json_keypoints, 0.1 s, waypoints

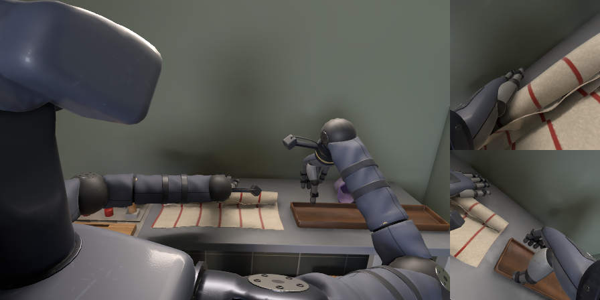R 596 -350 954, 0 0 -100, 100 9 0, 70, tips 15 5 124, 21 89 125, 4 89 125, -12 89 122, -27 92 108. L 698 -104 839, 39 3 -92, -92 -8 -39, 29, tips 54 -104 74, 27 -144 97, 4 -153 102, -17 -145 97, -39 -120 89. Base. Camera -140 -194 1320, 94 11 -33, 12 -99 2
{"right": {"points": [595.7, -349.8, 1074.0, 551.1, -353.6, 954.0, 640.5, -345.7, 954.0], "thumb": [14.6, 4.5, 124.3], "index": [21.2, 89.2, 125.3], "middle": [4.3, 89.4, 125.2], "ring": [-12.2, 89.2, 121.7], "little": [-27.2, 91.9, 108.2]}, "left": {"points": [651.7, -107.3, 950.0, 675.8, -105.7, 829.9, 720.9, -101.7, 849.1], "thumb": [54.4, -104.3, 74.1], "index": [27.1, -143.6, 96.9], "middle": [4.1, -153.3, 101.9], "ring": [-17.5, -145.0, 97.4], "little": [-39.4, -120.3, 88.6]}, "base": [0.0, 0.0, 0.000]}

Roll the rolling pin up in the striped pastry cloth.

{"right": {"points": [595.7, -349.9, 1072.9, 551.0, -354.2, 953.0, 640.1, -345.9, 952.9], "thumb": [14.7, 4.7, 124.3], "index": [21.2, 89.1, 125.0], "middle": [4.3, 89.6, 125.2], "ring": [-12.1, 88.8, 121.4], "little": [-27.1, 92.1, 108.2]}, "left": {"points": [572.4, -117.3, 950.0, 596.5, -115.2, 830.0, 641.3, -111.2, 849.0], "thumb": [56.2, -104.2, 74.0], "middle": [4.1, -153.4, 101.8], "ring": [-17.4, -145.0, 97.5], "little": [-39.3, -122.7, 85.4]}}
